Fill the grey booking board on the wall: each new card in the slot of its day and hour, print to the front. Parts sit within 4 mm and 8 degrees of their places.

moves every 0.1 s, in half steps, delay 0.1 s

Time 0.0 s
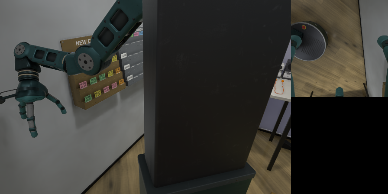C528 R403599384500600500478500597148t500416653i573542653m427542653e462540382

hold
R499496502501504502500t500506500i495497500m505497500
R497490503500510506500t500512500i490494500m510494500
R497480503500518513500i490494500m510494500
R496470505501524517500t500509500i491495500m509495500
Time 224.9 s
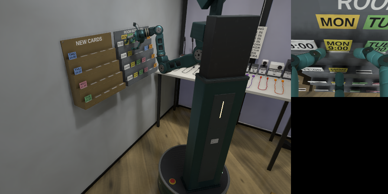C528 R476570594431557545571541557059t500462652i534519652m469518652e542606561

R480500432
R457502419
R444500413
R438500411
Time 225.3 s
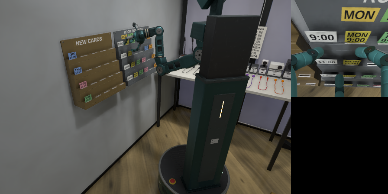C528 R473569581431557545571541557067t500458652i536521652m464521652e536608555

R438500411500502500500
R438500411
R436500411
R436500413
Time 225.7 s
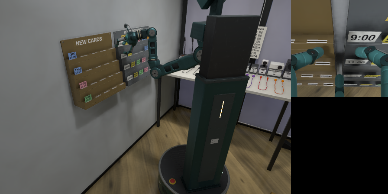C528 R461569562432557546572541556067t500458652i536521652m464521653e524608539

R438500411
R438500411
R438500411
R438500413
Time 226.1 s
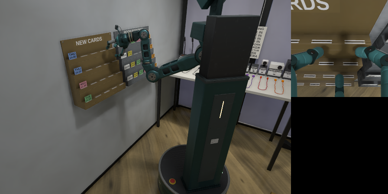C528 R448570544432557546572541556067t500458652i536521652m464521653e517607523

R438500413
R438500411
R438500411
R438500411
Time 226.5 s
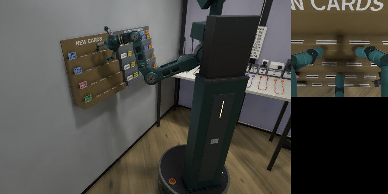C528 R435570526432558546572540556067t500458652i536521652m464521653e513604507

R438500411499500502500
R440500412
R440498414
R439498422
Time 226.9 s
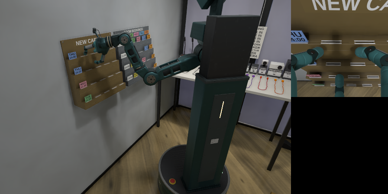C528 R423570507432557546572541556067t500458652i536521652m464521653e510599494

R442496433
R448500456
R453502476
R461506499
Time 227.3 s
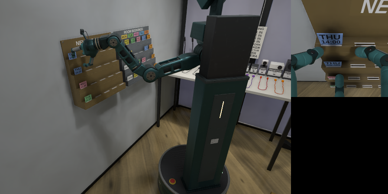C528 R411569493432557546572541556067t500458652i536521652m464521653e509590486

R468504511
R477506516
R484502512
R492502506
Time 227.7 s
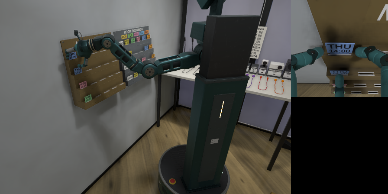C528 R404570494432557546572541556067t500458652i536521652m464521653e507585487

R495500503
hold
hold
hold
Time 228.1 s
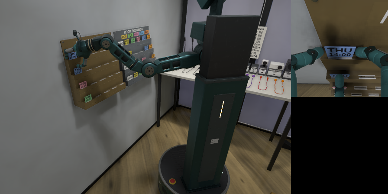C528 R402571495432557546572541556067t500458652i536521652m464521653e507584487

Rt500505500i496498500m504497500
hold
R502500501m504497500
Rt500504500i496498500m504498500
Rt500502500m503498499
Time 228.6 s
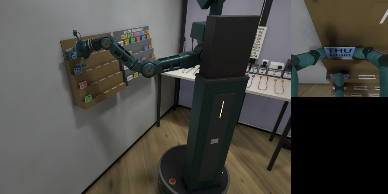C528 R402571495432557546572541556059t500462652i533519652m468519653e507584487

Ri498499500
R500496500t500503499i497498499m502499499
R500488500
R500476500
R500464500
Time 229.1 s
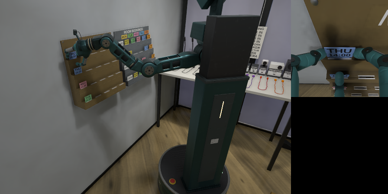C528 R402569495432557546572541556055t500464652i532518652m471517652e507584487

R502456499
R505448497
R513454500
R526466505
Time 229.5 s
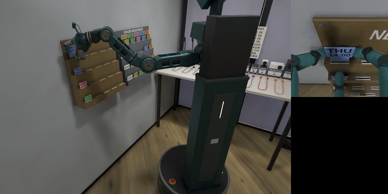C528 R403560495432557546572541556055t500464652i532519652m471517651e506577487

R542486521
R557504541
R569520562
R574526576
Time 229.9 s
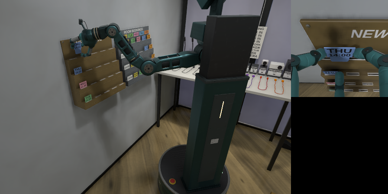C528 R412558500431557545572541556055t500464652i532519652m471517651e506581489

R574528582
R571528585
R570528587
R570528589
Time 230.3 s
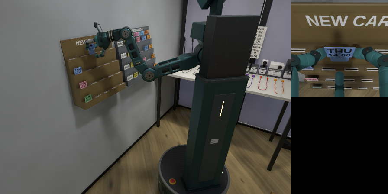C528 R427563517431557545571542556055t500464652i532519652m471517651e509596499

R570526589
R569526587
R570528587
R570528587
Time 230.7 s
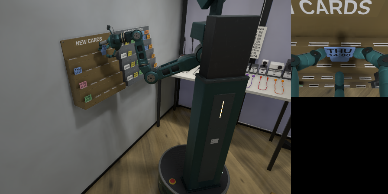C528 R441569535431557545572541556055t500464652i532519652m471517651e514605513

R569526587
R569526585
R569528585
R569526587
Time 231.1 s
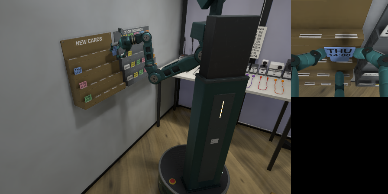C528 R455575552431557546572541556055t500464652i532519652m471517651e522612528

R569526587
R569526585
R569526585
R569526585
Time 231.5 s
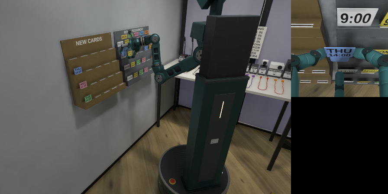C528 R469580570432557546572541556055t500464652i532519652m471517651e533618542

R569526587
R569526587
R569526587
R569528585
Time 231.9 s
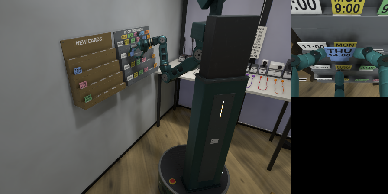C528 R483585588432557546572541556055t500464652i532519652m471517651e547622553

R569526585
R569526585
R569528585
R569528587
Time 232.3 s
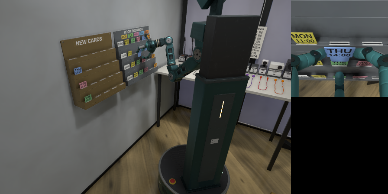C528 R497591606432557546572541556055t500464652i532519652m471517651e561623560

R564526587
R560524588
R550522585
R538522578
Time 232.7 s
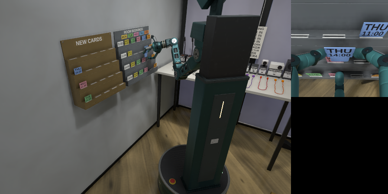C528 R510596624432557545572541556055t500464652i532519652m471517651e572622565

R525522564
R514522546
R506516529
R502510515
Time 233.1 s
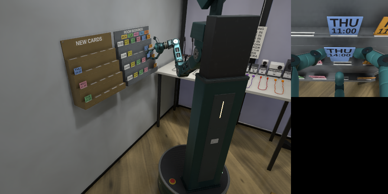C528 R515601636432557545572541556055t500464652i532519652m471517651e576618570

R500506506
hold
hold
hold
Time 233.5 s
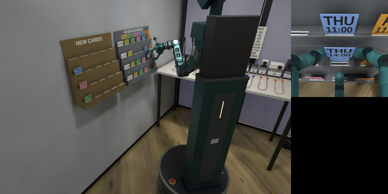C528 R515602637432557546572541556055t500464652i532519652m471517651e577617570

R501514498
R501526498
R500530500
R500526500
R500528500
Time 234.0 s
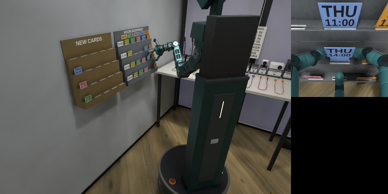C528 R515606637432557546572541556055t500464652i532519652m471517651e577619568

R500528500
R500526500
R500522500
R500514500
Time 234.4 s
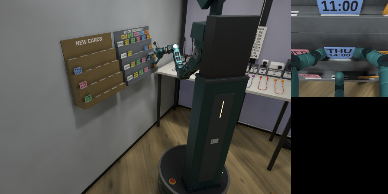C528 R515612637432557546572541556055t500464652i532519652m471517651e577622566

hold
hold
hold
R501500498t500501500i498500500
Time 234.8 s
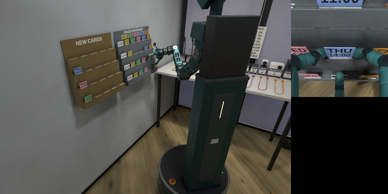C528 R515613637432557546572541556055t500464652i532519652m471517651e577623566

Rt500500501i500500501
R510498493t500499500i501501500m499501500
R518494487t500498500i501501500m498501500
R524492476t500497499i502501499m497502500
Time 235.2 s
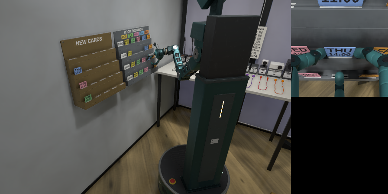C528 R515613636432557546572541556056t500463653i533519653m471517651e578623565

R521494464t500495500i504502500m494503501
R505496447
R482500432m495503500
R456500416m497501500
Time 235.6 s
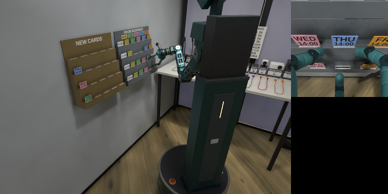C528 R519612629432557546572541556065t500459652i536521652m466520652e580627562

R439500409
R432500403
R432500403
R432500403
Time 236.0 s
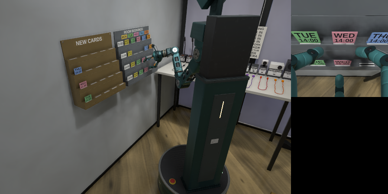C528 R508612611432557546572541556068t500458652i537521652m464521652e574635552

R432500403
R432500403
R432500403
R432500403
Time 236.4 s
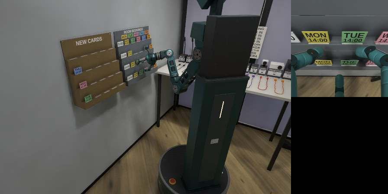C528 R495612591432557546572541556068t500458652i537521652m464521652e567640541

R432500403
R434500404
R434500404
R434500404
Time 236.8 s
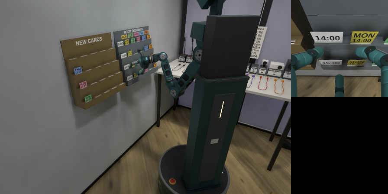C528 R481612571432557546572541556068t500458652i537521652m464521652e559642530

R432498403
R432500405
R432500403
R434500404
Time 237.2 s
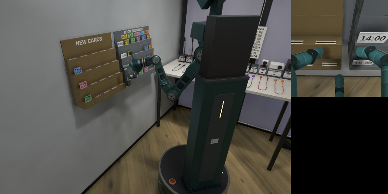C528 R467612551432557546572541556068t500458652i537521652m464521652e552642519

R434498404
R432498403
R432500403
R432500403
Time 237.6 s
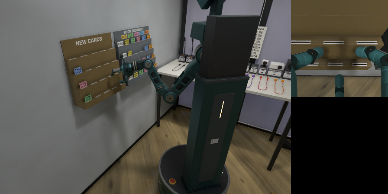C528 R454612531432557546572541556068t500458652i537521652m463521652e544640509

R434500404
R434500404
R434500406
R432498405
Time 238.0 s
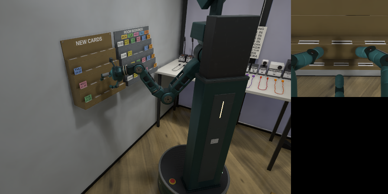C528 R440612511432557546572541556068t500458652i537521652m463521652e537635498

R434498406
R437498415
R442496429
R449498454
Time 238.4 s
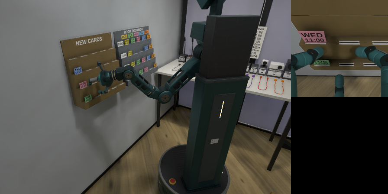C528 R427612492432557546572541556068t500458652i537521652m463521652e530626487

R455502476
R461506499
R468506509
R475506514
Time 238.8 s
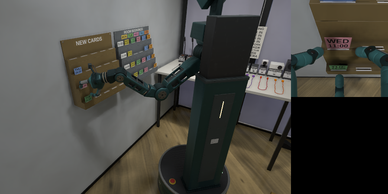C528 R417612485432557546572541556068t500458652i537521652m463521652e524619484

R484504512
R491500508
R497500503
hold
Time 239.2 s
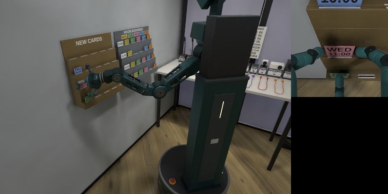C528 R413613488432557546572541556068t500458652i537521652m463521652e522617485

R500500500
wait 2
Rt500505500i496498500m504498500
hold
Rt500505500i496498500
Rt500504500i496498500m504498500
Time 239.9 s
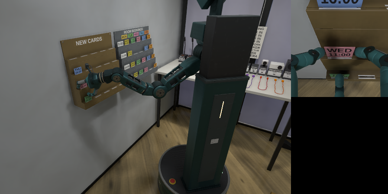C528 R413613488432557546572541556062t500461652i534520652m466520652e522617485

hold
hold
R500496500t500503499i496498499m502499499
R500490500
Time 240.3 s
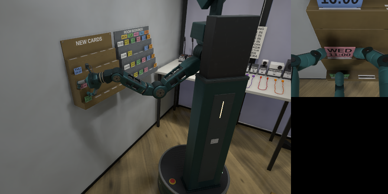C528 R413613488432557546572541556056t500464653i533519653m469518652e522617485

R500478500m502499500
R500464500
R502452499
R505448497
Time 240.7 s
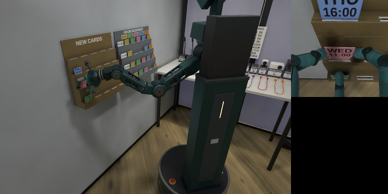C528 R413608488432557546572541556054t500464652i532519652m471517652e521615485

R512454501
R523462507
R537476523
R554484545
